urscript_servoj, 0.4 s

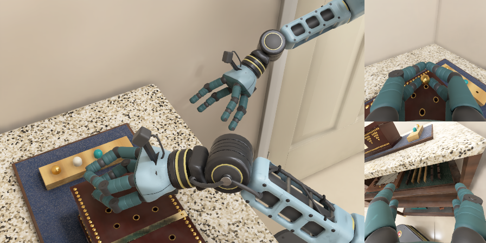R joints -37 41 -2 116 91 -22 43, 394 -211 770, 68 57 -46, 49 -82 -30, 112, tips 19 -66 131, 19 66 131, -19 66 131, -19 -66 131. L joints 12 9 -17 110 0 -50 103, 621 138 951, 93 -16 -34, -18 -98 0, 0, tips 19 8 130, 19 -6 130, -19 -13 131, -19 13 130. Torso joints 677. Base. Camera 509 622 1545, -3 -72 -69, -100 4 1
servoj([-0.6411, 0.7211, -0.0382, 2.0247, 1.5800, -0.3779, 0.7492]) # right
rq_move(0) # right
set_thumb([0.019, -0.066, 0.131]) # right
set_index([0.019, 0.066, 0.131]) # right
set_middle([-0.019, 0.066, 0.131]) # right
set_ring([-0.019, -0.066, 0.131]) # right
servoj([0.2090, 0.1599, -0.2924, 1.9248, -0.0072, -0.8666, 1.7985]) # left
rq_move(255) # left
set_thumb([0.019, 0.008, 0.130]) # left
set_index([0.019, -0.006, 0.130]) # left
set_middle([-0.019, -0.013, 0.131]) # left
set_ring([-0.019, 0.013, 0.130]) # left
set_torso([0.677])
set_base([0.000, 0.000, 0.0000])

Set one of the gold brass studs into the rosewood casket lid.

servoj([0.1795, 0.1624, -0.2884, 1.9003, -0.0191, -0.7976, 1.7992]) # left
rq_move(254) # left
set_thumb([0.019, 0.006, 0.130]) # left
set_index([0.019, -0.003, 0.129]) # left
set_middle([-0.019, -0.009, 0.130]) # left
set_ring([-0.019, 0.009, 0.129]) # left
set_base([0.000, 0.000, 0.0002])
